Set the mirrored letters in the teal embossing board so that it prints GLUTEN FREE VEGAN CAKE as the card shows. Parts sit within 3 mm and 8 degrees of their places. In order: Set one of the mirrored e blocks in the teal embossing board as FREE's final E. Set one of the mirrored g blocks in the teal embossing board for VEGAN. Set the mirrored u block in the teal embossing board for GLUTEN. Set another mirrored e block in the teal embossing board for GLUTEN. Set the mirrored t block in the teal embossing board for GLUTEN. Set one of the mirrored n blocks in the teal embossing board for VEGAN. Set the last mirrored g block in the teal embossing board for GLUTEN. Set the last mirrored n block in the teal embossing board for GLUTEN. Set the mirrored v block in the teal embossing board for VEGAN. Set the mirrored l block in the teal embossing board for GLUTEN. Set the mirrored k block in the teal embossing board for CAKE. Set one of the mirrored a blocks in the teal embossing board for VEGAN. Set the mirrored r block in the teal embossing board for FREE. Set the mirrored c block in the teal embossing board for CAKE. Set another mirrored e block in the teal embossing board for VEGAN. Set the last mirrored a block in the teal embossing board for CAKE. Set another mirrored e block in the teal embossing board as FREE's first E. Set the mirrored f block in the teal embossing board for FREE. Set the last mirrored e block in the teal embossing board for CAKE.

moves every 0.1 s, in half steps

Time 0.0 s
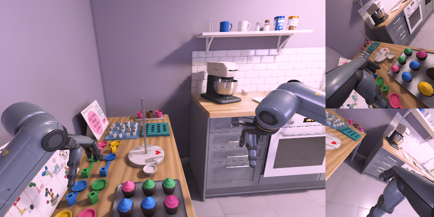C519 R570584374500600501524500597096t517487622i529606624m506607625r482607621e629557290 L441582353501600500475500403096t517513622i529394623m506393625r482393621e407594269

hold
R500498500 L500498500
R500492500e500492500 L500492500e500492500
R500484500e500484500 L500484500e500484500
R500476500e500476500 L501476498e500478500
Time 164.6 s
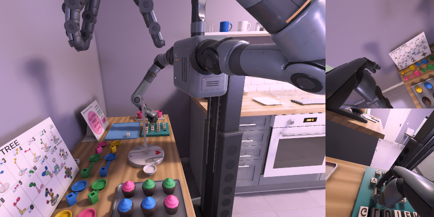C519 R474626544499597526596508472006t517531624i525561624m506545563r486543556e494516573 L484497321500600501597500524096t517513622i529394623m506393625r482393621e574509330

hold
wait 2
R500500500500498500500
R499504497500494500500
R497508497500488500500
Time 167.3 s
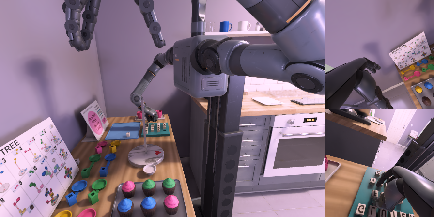C519 R472622543497597525597508479017t517523624i526569625m506544574r487540566e493515573 L484497321500600501597500524096t517513622i529394623m506393625r482393621e574509330

R460488466492500499500r500500501
R438498451490500498500
R421502440486498498500
R415504433485498500500
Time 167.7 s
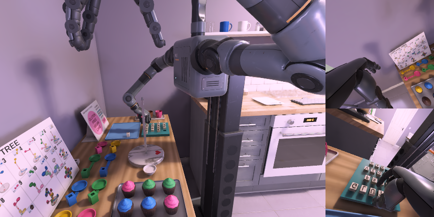C519 R458622531498599516598505479017t517523624i526569625m506544574r487540567e488521569 L484497321500600501597500524096t517513622i529394623m506393625r482393621e574509330

R415502433485498500500
R415500433486498498500
R417500434486500498500
R428506443485500500500
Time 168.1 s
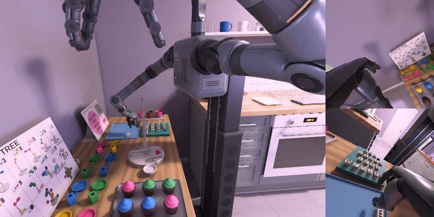C519 R440622516500600505598501479017t517523624i526569625m506544574r487540567e478532559 L484497320500600501597500524096t517513622i529394623m506393625r482393621e574509330

R444512453488498502500
R461514469493498501500
R477512482496500500500
R490508492
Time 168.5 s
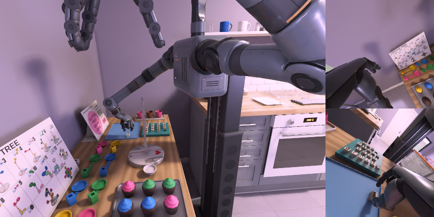C519 R433625510500600499598500480017t517523624i526569625m506544574r487540567e472537551 L484497320500600501597500524096t517513622i529394623m506393625r482393621e574509330

hold
hold
hold
R500514500500498500500t500506500i499496500
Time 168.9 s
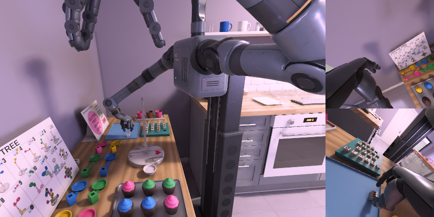C519 R433625510500600499598500480017t517523624i526569625m506544574r487540567e472537551 L484497321500600501597500524096t517513622i529394623m506393625r482393621e574509330

R500526500500496500500
R500526500t500506500i499496500
R500520500t500505500i499496500
R500512500t500505500i499496500
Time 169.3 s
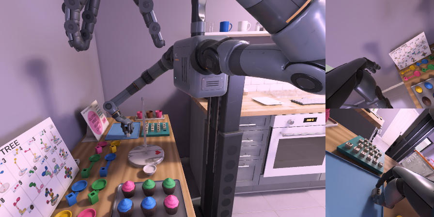C519 R433630510500600499598500481008t517530624i525565625m506544574r487540567e472540549 L484497320500600501597500524096t517513622i529394623m506393625r482393621e574509330

R501506503t500505500i499495500
Rt501502499i500498499
R502498501t501506498i499494498m500500499r500500498
R500496500t502511496i499490496m500500497r500500497
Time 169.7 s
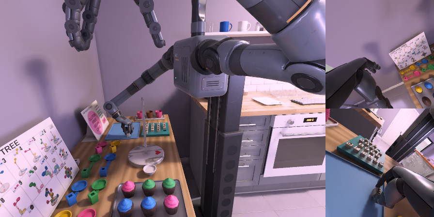C519 R433631510500600499598500481006t516531624i525563625m506544574r487540566e472540549 L484497320500600501597500524096t517513622i529394623m506393625r482393621e574509330

R500494500i499489496
R500484500t502511497i499489496m500500497r500500497
R500474500m500500497r500500497
R502464501m500500497
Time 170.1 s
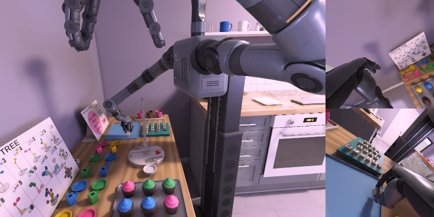C519 R433626510499600499598500481004t516532623i525562624m506544570r487540562e472538550 L484497320500600501597500524096t517513622i529394623m506393625r482393621e574509330

R508460501m500500497r500500497
R528464505
R554474511500502500500m500500497r500501497
R582486516500504500500
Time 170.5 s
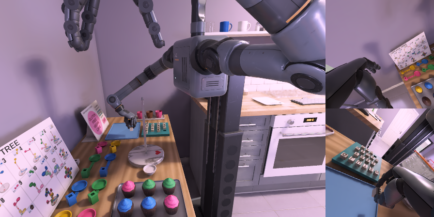C519 R441620512499600500598501481004t516532623i525562624m506544567r487541559e476533557 L484497320500600501597500524096t517513622i529394623m506393625r482393621e574509330

R603496518500506500500
R611500519m500500497r500501499
R610500521499504497500
R610500521499506497500
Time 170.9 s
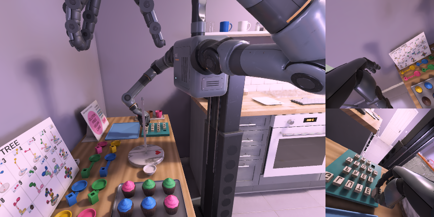C519 R461620516499600500597501477004t516532623i525562624m506544564r487542557e488525568 L484497321500600501597500524096t517513622i529394623m506393625r482393621e574509330

R611500519499506497500m500501499r500501499
R611500519498506499500
R608498520500506500500
R592500518
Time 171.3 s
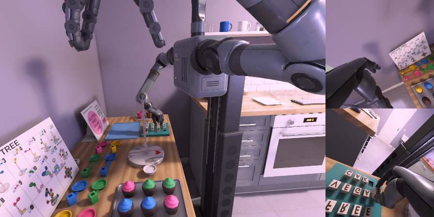C519 R488620520499600500596501473005t516532623i525562624m506545563r486543557e497513574 L484497321500600501597500524096t517513622i529394623m506393625r482393621e574509330

R572504514499502497500
R546512508499502497500
R524518504
R510524502
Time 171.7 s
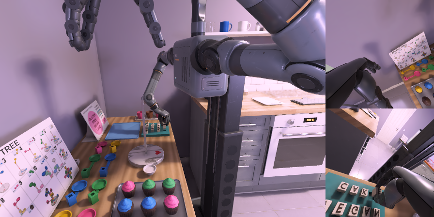C519 R496623522499600500596501472005t516532623i525562624m506545563r486543557e500511575 L484497320500600501597500524096t517513622i529394623m506393625r482393621e574509330

R504526502
R502518501
R500506500
hold
hold
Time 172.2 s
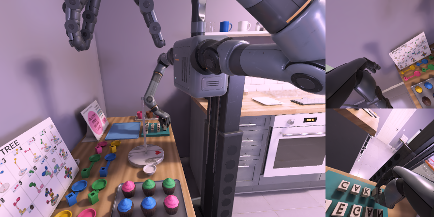C519 R497626522500600500596500472005t516532623i525562624m506545563r486543557e501514575 L484497320500600501597500524096t517513622i529394623m506393625r482393621e574509330

hold
hold
R498502499
R496504500t504511497
R496506500
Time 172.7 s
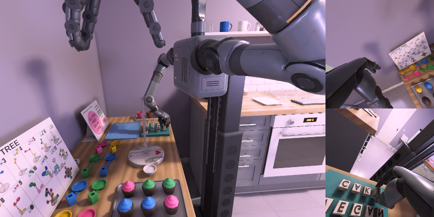C519 R496626522500600500596500472005t516532623i525562624m506545563r486543557e501514575 L484497321500600501597500524096t517513622i529394623m506393625r482393621e574509330

R498506499
R501508498
R500510500
R500510500
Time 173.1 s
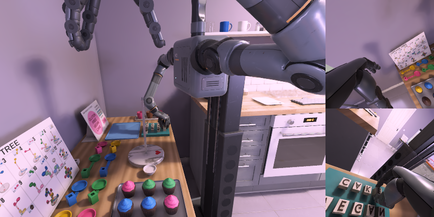C519 R496628522500600500596500472005t517532623i525562624m506545563r486543557e501516575 L484497320500600501597500524096t517513622i529394623m506393625r482393621e574509330

R500510500
R500506500
hold
hold
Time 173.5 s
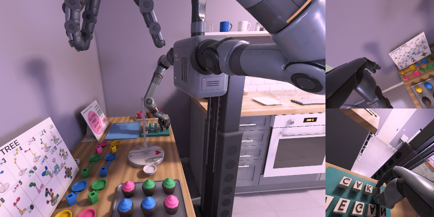C519 R496629522500600500596500472005t517532623i525562624m506545563r486543557e501517575 L484497321500600501597500524096t517513622i529394623m506393625r482393621e574509330

R500502500t501506499i499494499
Rt501500500i500499500
R500502500t500499500i500501500
Rt500498500i500501500
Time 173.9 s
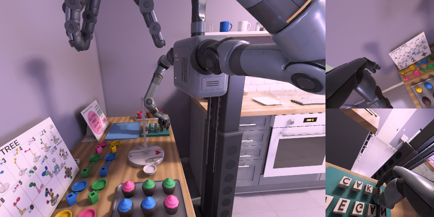C519 R496630522500600500596500472007t516530624i525564625m506545563r486543557e501518575 L484497321500600501597500524096t517513622i529394623m506393625r482393621e574509330

Rt500498500i500502500
Rt500497500i500503500
R500496500t500494500i500505500m500499504r500499504
R500492500m500500506r500499505
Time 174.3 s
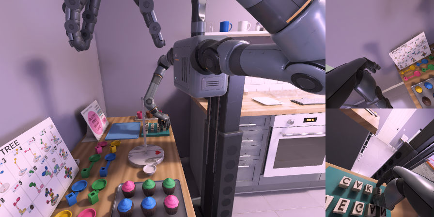C519 R496629522500600500596500472013t516526624i525568625m506545565r487542558e501518575 L484497321500600501597500524096t517513622i529394623m506393625r482393621e574509330

R502486501i500502500m500500506r500499505
R502478501m500500506r500499505
R500470500m500500505r500499505
R498462499m500499505r500499504
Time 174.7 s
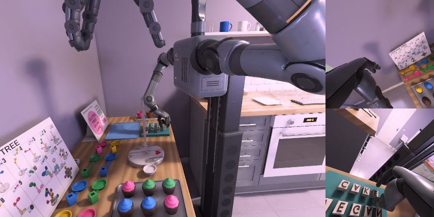C519 R496624522499600500596501472016t516524623i526569625m506544572r487541565e500513575 L484497321500600501597500524096t517513622i529394623m506393625r482393621e574509330

R492446499
R484430496
R473426491
R467430491
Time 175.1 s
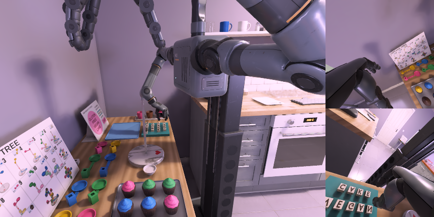C519 R492609521499600500596501472016t516524624i526569625m506544575r487540566e499501575 L484497321500600501597500524096t517513622i529394623m506393625r482393621e574509330

R463440489
R463450489
R469462492
R478472495
